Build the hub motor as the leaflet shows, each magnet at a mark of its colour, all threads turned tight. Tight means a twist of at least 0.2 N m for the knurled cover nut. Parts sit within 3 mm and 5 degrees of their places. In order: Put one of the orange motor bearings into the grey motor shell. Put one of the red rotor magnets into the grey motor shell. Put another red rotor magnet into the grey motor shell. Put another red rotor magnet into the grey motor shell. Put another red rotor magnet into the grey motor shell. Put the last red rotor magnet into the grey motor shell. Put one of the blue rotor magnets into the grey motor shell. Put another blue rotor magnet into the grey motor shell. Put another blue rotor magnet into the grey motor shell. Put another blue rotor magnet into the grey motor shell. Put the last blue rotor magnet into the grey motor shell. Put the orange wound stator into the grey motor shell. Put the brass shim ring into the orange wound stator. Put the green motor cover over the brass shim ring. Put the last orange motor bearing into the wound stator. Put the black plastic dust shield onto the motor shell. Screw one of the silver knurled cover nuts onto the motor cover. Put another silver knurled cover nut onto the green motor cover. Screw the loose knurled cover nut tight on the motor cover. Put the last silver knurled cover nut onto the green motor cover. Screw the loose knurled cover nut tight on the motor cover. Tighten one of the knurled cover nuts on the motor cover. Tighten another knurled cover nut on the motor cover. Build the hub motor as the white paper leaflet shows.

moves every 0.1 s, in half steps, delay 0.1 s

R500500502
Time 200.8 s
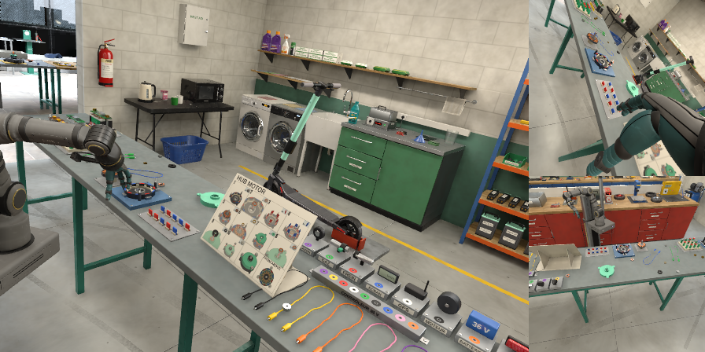C520 R408624505500600500514500599081t513490603i518589604m503590605e329583479

B502502496
B506506487
B512511473
R498498506 B518517459
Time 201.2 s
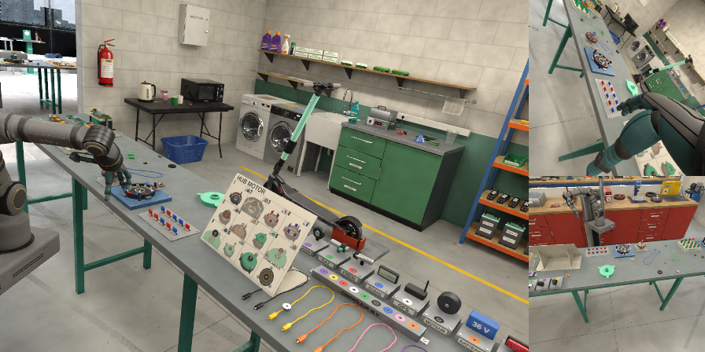C520 R406624504500600501517499598081t513490603i518589604m503590605e327583481

B524522446
B529527436
B533530427
B536532421
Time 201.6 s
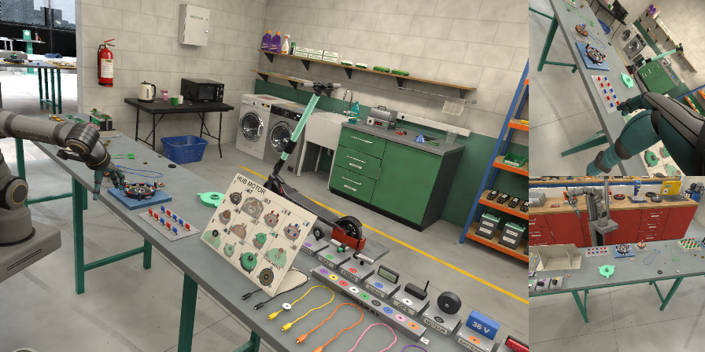C520 R399624502500600500534500594081t513490603i518589604m503590605e317583492

B538533418
B538533418
B536532420
B534530425
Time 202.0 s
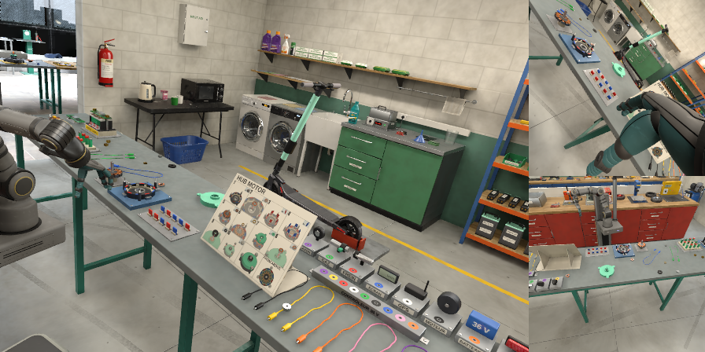C520 R389624501500600500554500584081t513490603i518589604m503590605e307583509

B531527432
B526524442
B520519454
B514514468
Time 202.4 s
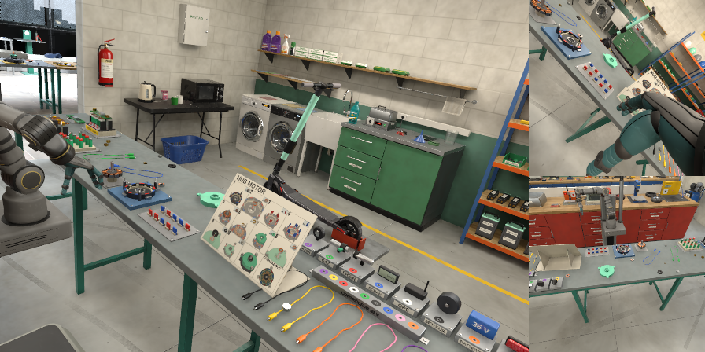C520 R382624501500600500567500574081t513490603i518589604m503590605e302583523

B508508482
hold
hold
hold
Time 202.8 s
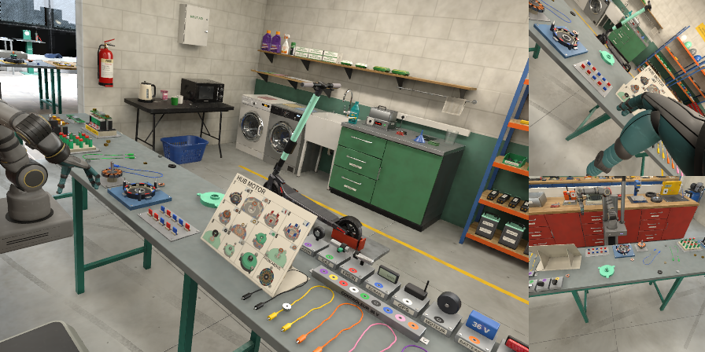C520 R380624501500600500570500572081t513490603i518589604m503590605e301583526

hold
hold
R504506530500496500500t500505501i500495501m500494500
R507512562500494500500t500511501i500489501m500489500
R509520605500488500500t500511501i500488501m500488500
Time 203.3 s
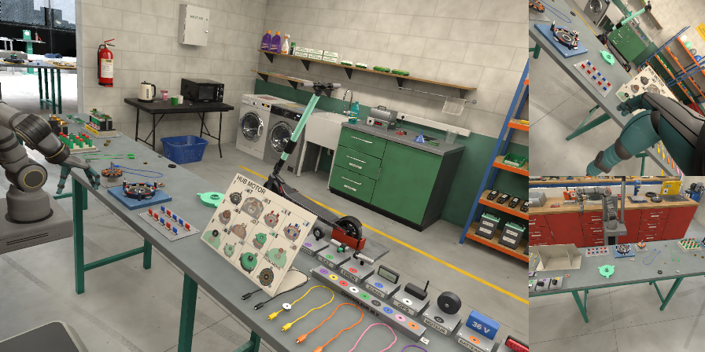C520 R380624502500600500569499572081t513492604i518586605m503586605e301583527

R511524637500486500500t500512500i500489500m500488500
R512528657500484500500t500505500i500498500m500497500
R511532667500482500500t500512500i500493500m500496500
R513532671500482500500t500502500i500499500
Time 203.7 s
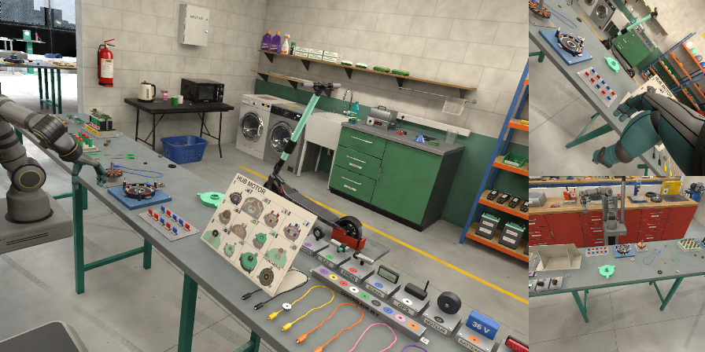C520 R382628522500600500564500577058t513505605i518575606m503575605e296582532

R513532673500482500500t500503500i500497500m500495500
R513532673500482500500t500509499i500495499
R511532673502482500500t502526495i500484498m500492499
R513532673502480500500t500502500i500499500m500498500
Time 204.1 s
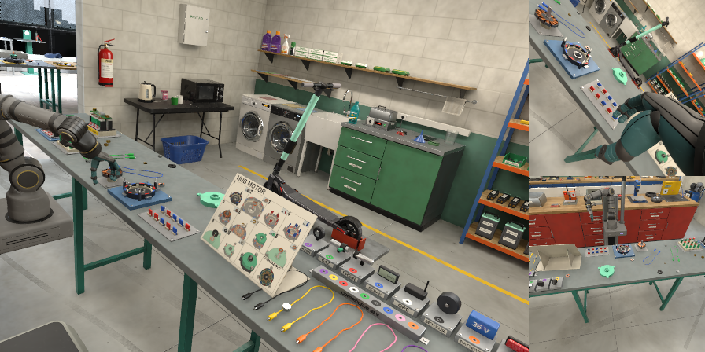C520 R384632547500600499556500583044t513513604i518568605m503570605e294582534

R513532673502480500500t500491500m500501500
R513532673502480500500t499485502
R513532673502482500500
R511532673502482500500
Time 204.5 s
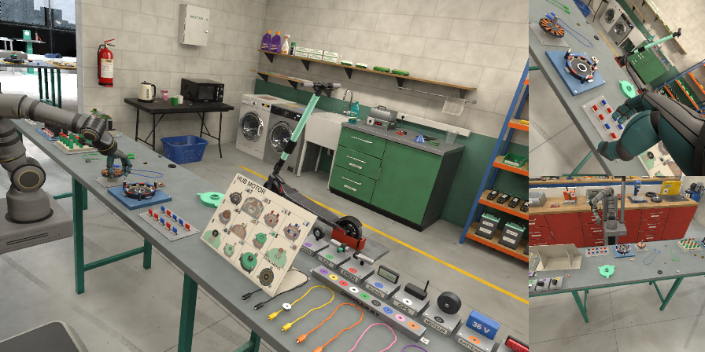C520 R385637573500600500548500588046t513511604i518569605m503570605e300579537

R513532673502482500500t500499500
R513532673500482500500
R513532673500482500500
R513532673502482498500
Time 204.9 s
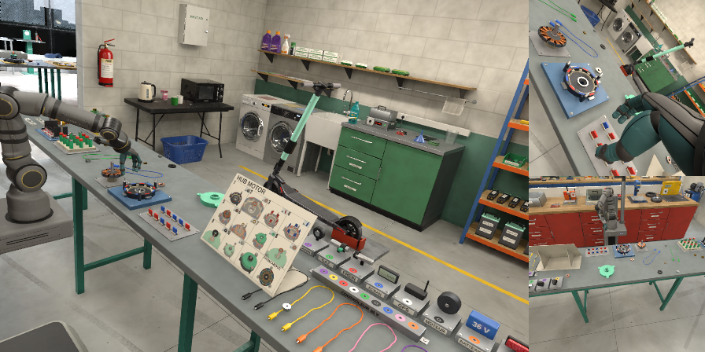C520 R387642598499600499540501592048t513509605i518569605m503570605e311577546

R513532673502480498500
R513532675502480498500
R515530675502480500500
R513532675502482500500
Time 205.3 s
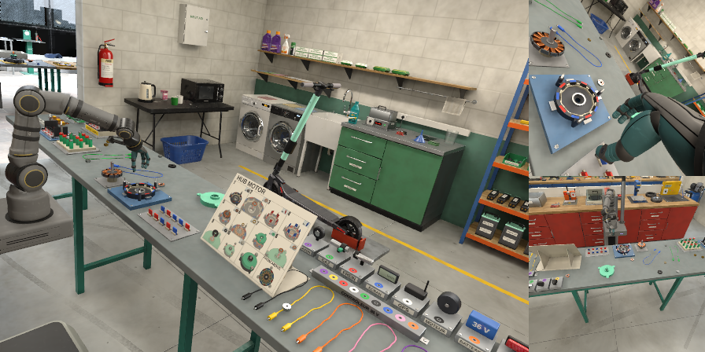C520 R389647623500600499530501595048t513509605i518569605m503570605e320578562

R513532673502482500500
R513532673502482498500
R513532673502480498500
R513530675502480498500
